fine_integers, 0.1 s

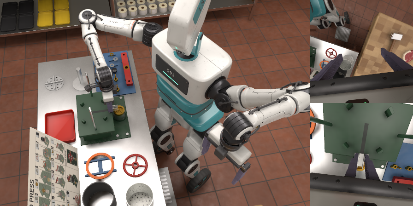R 345 -219 99, 0 0 -100, -47 -88 0, 21. L 305 421 439, 0 0 -100, 0 100 0, 128. Base. Camera 756 598 1409, -38 -43 -82, -77 64 1
34522,-21877,9891,30451,-7640,86,2094,30458,42080,43893,2,-31410,-5,12800,0,0,0

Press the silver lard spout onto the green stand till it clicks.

34514,-21885,10190,30450,-7639,80,3394,30403,42095,43857,0,-31418,3,12800,-15,-3,1
